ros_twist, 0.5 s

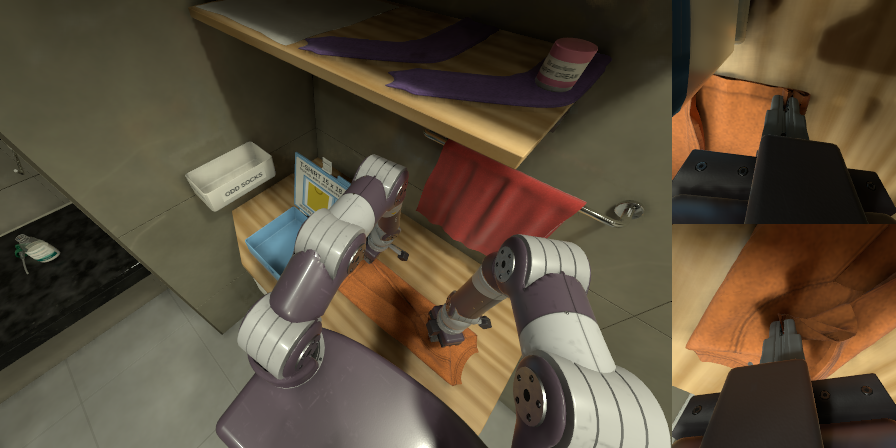R 359 -61 879, -1 0 -100, 73 68 -1, 3. L 476 232 875, 3 17 -98, 99 -11 2, 4. Base. Head 35 52. Camera 5 44 1709, 50 35 -79, 57 -82 0

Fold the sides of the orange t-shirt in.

right_twist: {linear: {x: -0.024, y: 0.000, z: -0.002}, angular: {x: -0.01, y: -0.01, z: 0.00}}
right_gripper: {position: 0.024}
left_twist: {linear: {x: -0.016, y: 0.002, z: 0.003}, angular: {x: 0.00, y: 0.00, z: 0.00}}
left_gripper: {position: 0.028}
cmd_vel: {linear: {x: 0.000, y: 0.000}, angular: {z: 0.000}}
head: {pan: 0.00, tilt: 0.00}
